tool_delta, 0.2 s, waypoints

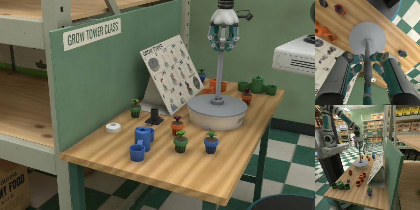R 261 345 1502, 0 100 -1, -73 0 -68, 29, tips 0 -23 147, 21 -7 147, 13 18 146, -13 19 147, -22 -7 146. Base. Camera 655, 1 37 93, 100 -2 0

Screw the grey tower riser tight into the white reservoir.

R499500500501499446500t500500500i500500500m500500500r500500500l500500500 B500500500
